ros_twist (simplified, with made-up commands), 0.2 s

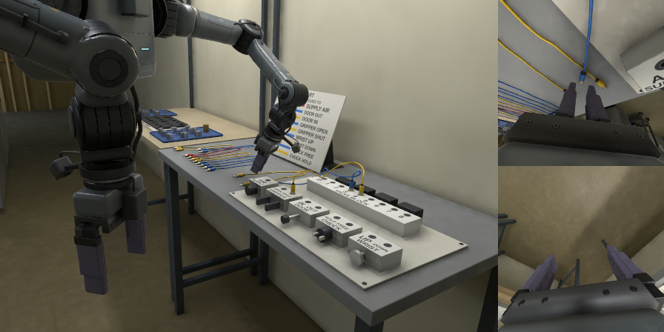R 261 -383 157, 0 0 -100, 0 100 0, 94. L 295 421 55, -41 9 -91, -22 -97 0, 22. Base. Camera 549 -805 456, -21 93 -30, 97 23 1

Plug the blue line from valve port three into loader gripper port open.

right_twist: {linear: {x: 0.000, y: 0.000, z: 0.000}, angular: {x: 0.00, y: 0.00, z: 0.00}}
right_gripper: {position: 0.094}
left_twist: {linear: {x: -0.031, y: 0.003, z: -0.050}, angular: {x: 0.00, y: 0.00, z: 0.00}}
left_gripper: {position: 0.022}
cmd_vel: {linear: {x: 0.000, y: 0.000}, angular: {z: 0.00}}
